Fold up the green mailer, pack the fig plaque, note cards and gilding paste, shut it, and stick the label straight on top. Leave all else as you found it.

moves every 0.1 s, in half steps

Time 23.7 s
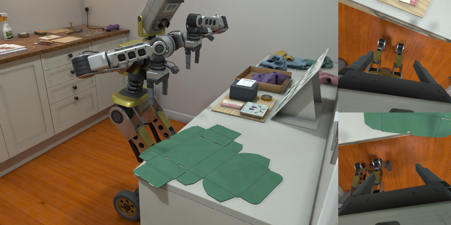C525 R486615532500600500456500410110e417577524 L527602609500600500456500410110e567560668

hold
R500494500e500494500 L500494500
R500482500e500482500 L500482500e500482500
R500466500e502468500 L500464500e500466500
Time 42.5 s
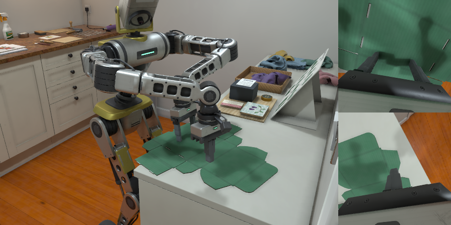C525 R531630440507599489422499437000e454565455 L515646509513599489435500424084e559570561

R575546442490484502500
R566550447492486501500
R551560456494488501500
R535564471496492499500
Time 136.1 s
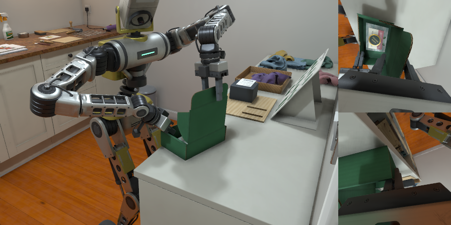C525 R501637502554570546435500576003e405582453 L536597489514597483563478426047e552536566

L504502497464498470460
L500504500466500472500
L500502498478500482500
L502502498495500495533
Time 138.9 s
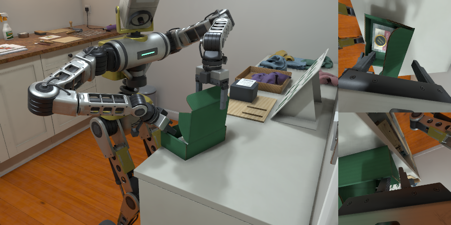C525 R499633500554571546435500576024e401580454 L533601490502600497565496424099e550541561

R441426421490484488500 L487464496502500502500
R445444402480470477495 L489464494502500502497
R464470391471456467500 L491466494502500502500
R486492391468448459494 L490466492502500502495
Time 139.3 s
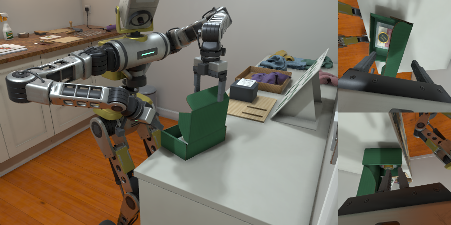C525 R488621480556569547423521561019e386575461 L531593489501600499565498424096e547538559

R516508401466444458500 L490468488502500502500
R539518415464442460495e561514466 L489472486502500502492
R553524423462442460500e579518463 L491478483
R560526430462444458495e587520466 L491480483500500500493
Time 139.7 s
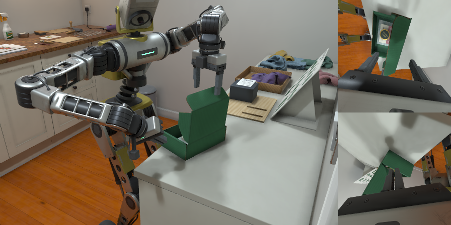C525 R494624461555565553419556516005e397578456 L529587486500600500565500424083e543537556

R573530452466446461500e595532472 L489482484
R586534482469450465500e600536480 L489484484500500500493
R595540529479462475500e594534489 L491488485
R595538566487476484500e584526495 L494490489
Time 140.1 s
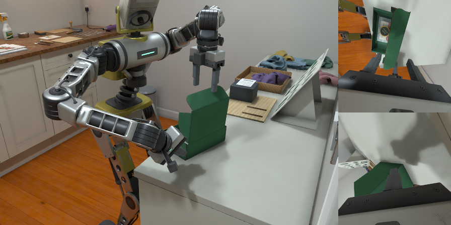C525 R512631457551563559436573476000e418584451 L527583482500600500565500424069e539537553

R589530583493488493500 L495492493
R573518578497496496500
R542510549 L500500500
R513504518
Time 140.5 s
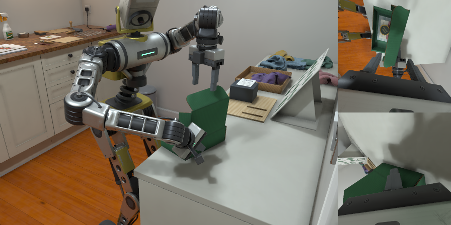C525 R527636472549563560441575471000e430588451 L526582481500600500565500424069e537537552

hold
hold
hold
hold
R498498498
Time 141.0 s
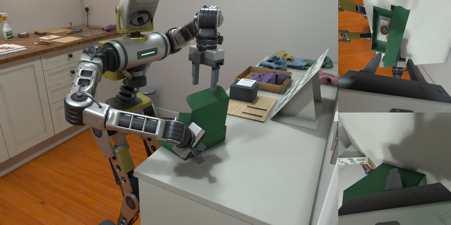C525 R527636472550563560441575471000e430588451 L526583481500600500565500424069e537537552

hold
hold
hold
R498500502 L506520491500500500486
R495500507 L513538481
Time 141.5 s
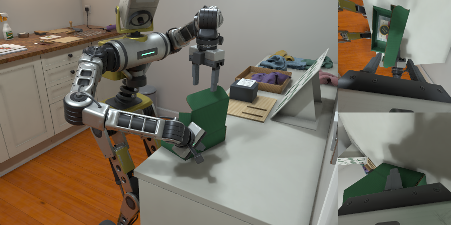C525 R527636472550563560441575471000e430588451 L526584481500600500565500424058e537538551

R493502507 L508542486
R491500508 L498534500
R491500508 L480530524
R493500505 L465530541
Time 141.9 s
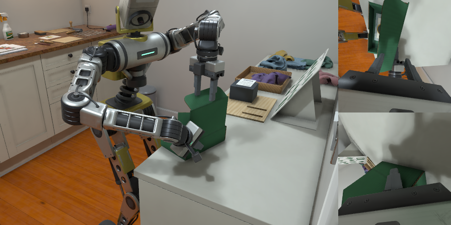C525 R525636474550563560441575471000e428588451 L526592481500600500565500424055e540541551

L461534544
R500500502 L468536538
L478538526
L488536514500502500490e507502505
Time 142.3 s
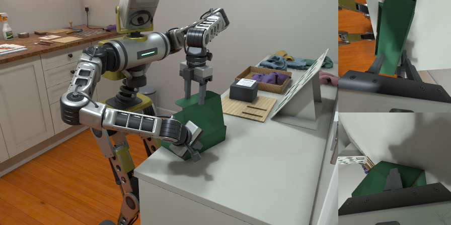C525 R525636475550563560441575471000e427588451 L519599489500600500565500424056e545540556

L495532507505502503500
L498528502507500505493
L494532509495500497500
L483538519483500485500
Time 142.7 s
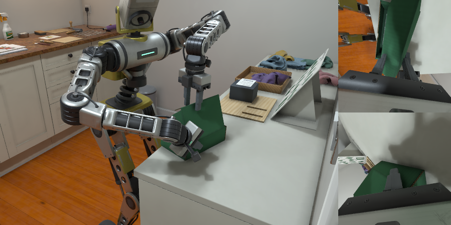C525 R525636474550563560441575471000e427588451 L517606491499600501565501424044e546541556

L478542524473500476500
L480546524471500475500
L483546519473500476500
L485546517476500478500
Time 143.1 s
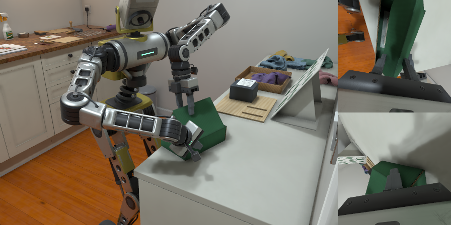C525 R525636474550563560441575471000e427588451 L513615496516597481563476426045e545535559

L488544514479500484500
L490542510483500487497
L492536510490500492500
L492532510497500494510e481500485
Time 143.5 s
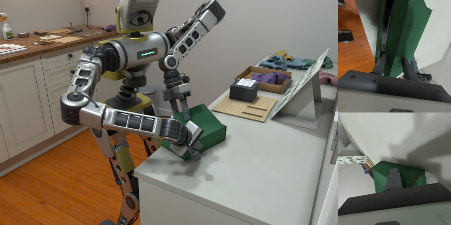C525 R525636475550563560441575471000e427588451 L510623499525592469560460430043e540532557

L490530512502500500510
L486528515505500503505
R500500498498500500500 L486530515505500505500
L492528510
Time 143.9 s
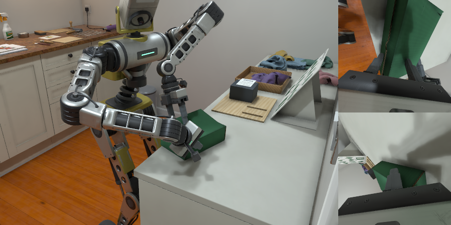C525 R525636474549563560441575470000e427588451 L508629502525592471560461430060e538534555

L493524505
R502500500 L496522503
R507500493 L500518500
R509494480498500500500 L500514500
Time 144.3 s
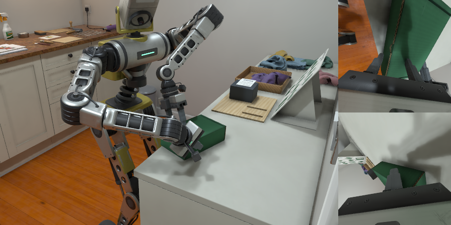C525 R525636474549563560441575470000e428588451 L507633503525592471560462430060e538536553

R483466461486498501500 L500510500
R451436444472500503510 L502498502
R434420439466512512500 L512464508
R433422447465526521520e435430500 L524426518502500502495
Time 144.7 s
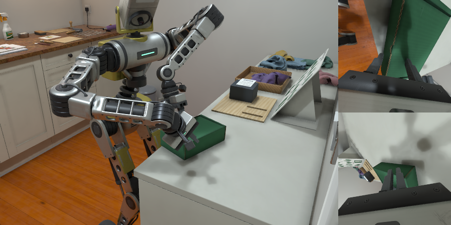C525 R517624463548574547437566460010e420579450 L508631503524593471560462430060e539535554

R440432460470536524500 L545416534502500502500
R450448473476538523500 L563430545502500502492
R473472485486524515500 L574448547505500503500e552472594
L571460546
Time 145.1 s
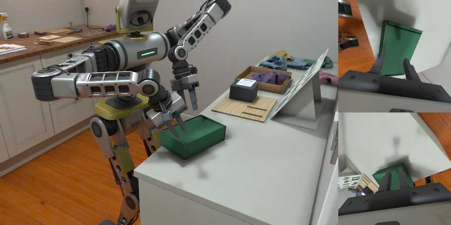C525 R507613457544587521420549467020e411569451 L520616512523594473561465429050e549527572

R500500500500502502500 L544478529502500502500
hold
L500500500
hold
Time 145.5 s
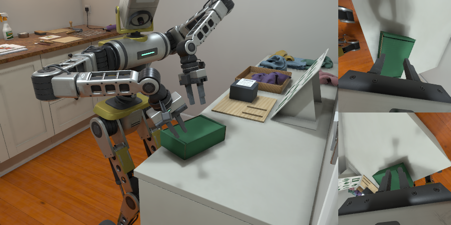C525 R507613457544587521419548468020e411569451 L526613516522594474561466429050e553526580

L507500503498494500496
L537500522487470505500
L567498545473444507495
L586498559465428510500
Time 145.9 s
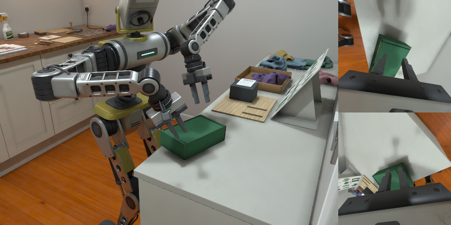C525 R507613457544587521419549468020e411569451 L533613520525592469576461447041e556526587

L590498561463424511500
L597500562466430512500e552556615
L601500565466436512500e562600637
L606500570468442512500e544620649
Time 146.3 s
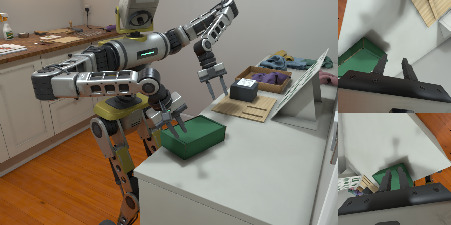C525 R507613457544587521419549468020e411569451 L553613534535585462593463503041e567538613

L609500571469446510500e511612646
L607500572469446510500
L601500575467448510500
L587498588465450510500
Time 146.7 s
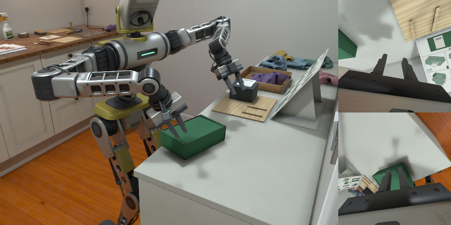C525 R507613457544587521419549468020e411569451 L576612549544579458586477546041e564560643

L570500603466452512500
L551500613466456512500
L540500619468458512500
L536500619468458512500
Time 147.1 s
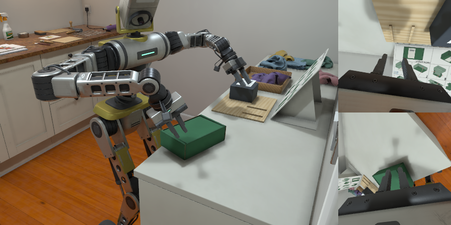C525 R507613457544587521419549468020e411569451 L588612573552572454566500575041e543582667

L534500620464458513500
L526500619458454514500
L515500615452448515500
L501500606444446518500
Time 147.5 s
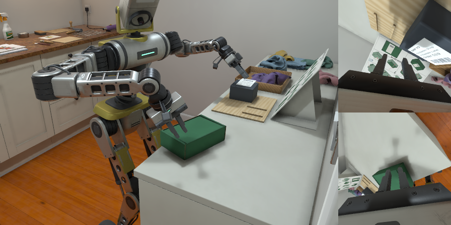C525 R507613457544587521419549468020e411569451 L594612598561563453535532588041e514598675

L491500593440448519500e378524500
L495500582444454518500e401484506
L506500574450460517500e426466509
L520498576448460516500e450444513
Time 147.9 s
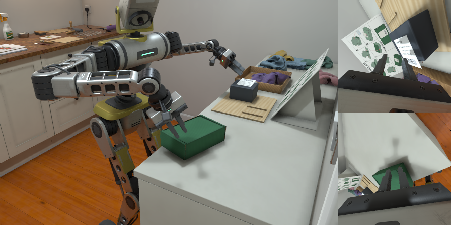C525 R507613457544587521419549468020e411569451 L593612616570552451499569573041e492598676

L539498588440458517500e472452511
L553498598436458518500e495478505
L558500593438462517500e509496502
L546500573452470513500
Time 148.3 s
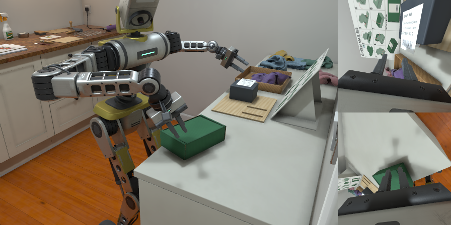C525 R507613457544587521419549468020e411569451 L603612636578540453472591531041e490591678

L523500538475484507500
hold
hold
L500500498
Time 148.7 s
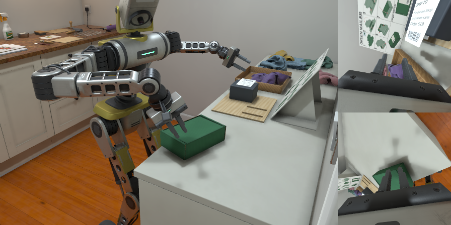C525 R507613457544587521419549468020e411569451 L606612641580537454467593518041e491593677

hold
L500504498499500496500e494504499
L497516492494500487500e489508496
L496526489490502479497e487500498
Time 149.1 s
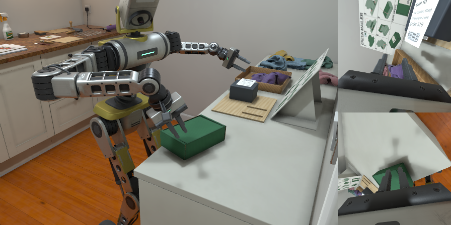C525 R507613457544587521419549468020e411569451 L606613640582533453471594516041e490593677

R500500500 L496528491490500479500e492492501
L495528493491500483500e496496501
L495526493491500485500e500506498
L495524493491500485500e502508498
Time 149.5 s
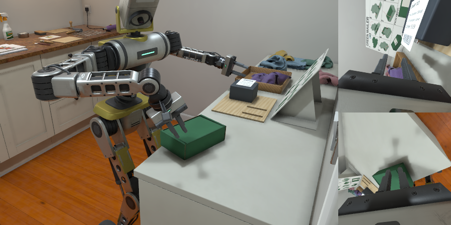C525 R507613457544587521419549468020e411569451 L605619638585518451484598509038e489593677

L492524487493500485495e502508498
L487524476493500485500e502508498
L484518468494498489494e500506498
L481508465e496498501
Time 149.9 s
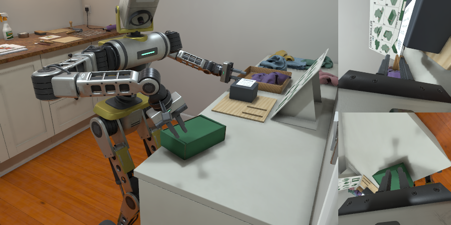C525 R507613457544587521419549468020e411569451 L602624634587507451493600503027e489595676

L485502472e496492503
L492500487
hold
hold
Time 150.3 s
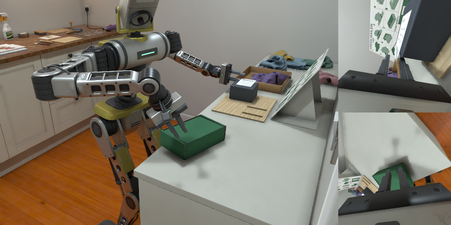C525 R507613457544587521419549468020e411569451 L600624630587507451494600503027e488594677

hold
L500500500500500500473
hold
hold
hold
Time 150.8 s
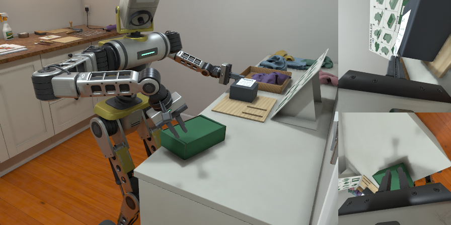C525 R507613457544587521419549468020e411569451 L600625630587507451494600503000e488594677

hold
hold
L500498500
L502488500
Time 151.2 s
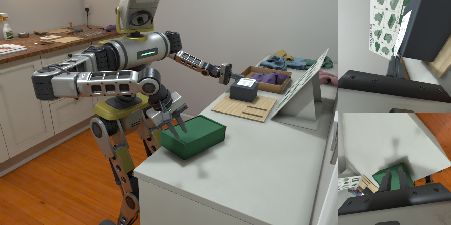C525 R507613457544587521419549468020e411569451 L600624630587507451494600503000e488594677

L502474502502500502500
L506450509506500509500
L506436511509500517500
L503456506508500513500
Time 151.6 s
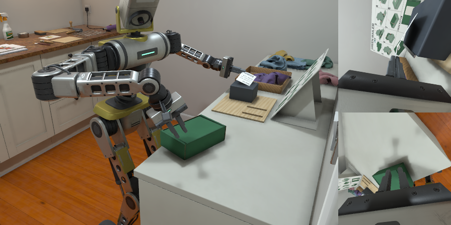C525 R507613457544587521419549468020e411569451 L601615632586515451487599507000e489582680

L502484500503500506500
L502498500
hold
L497500492500502498500
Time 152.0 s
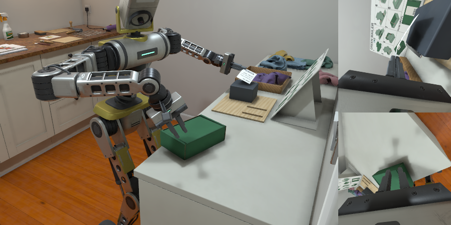C525 R507613457544587521419549468020e411569451 L601613632586517452485598509000e490579680

L481494453500514498500
L463486409500528498500
L452482383499538496500
L448482373499540496500
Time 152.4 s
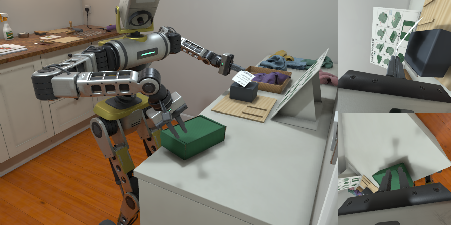C525 R507613457544587521419549468020e411569451 L595610615576515437489599511000e493576681

L446486372499542496500
R500500502 L444490372497542496500
R496502513498502500500 L442494374497544496500
R493502528496504503500 L441494377497544496500
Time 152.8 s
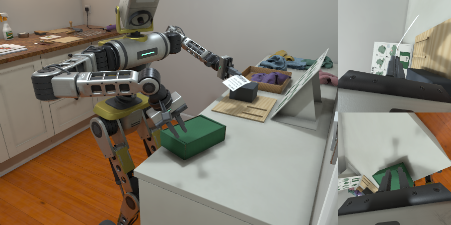C525 R506613458544588520419548468020e411569451 L583608588554513417495599512000e505576681

R492502536496506503500 L437496377498544498500
R491502540496506503500 L435498378498544498500
R490504543496506503500 L431500380497544496500
R490504545494508503500 L432500382497544496500
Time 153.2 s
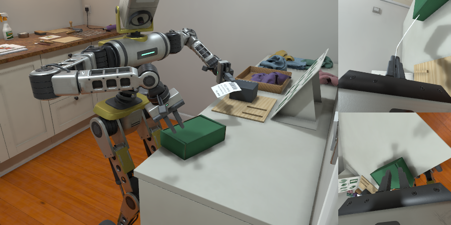C525 R505614466543589516416546470020e409569451 L568607561524510403501599510000e526579676

R490504547494508503500 L432502386498546498500e632492433
R490504547494508503500 L435504388496546499500e643466406
R490502545496508503500 L437508388496548499500e640454379
R490502545496508503500e512488498 L439508389496548499500e624468365
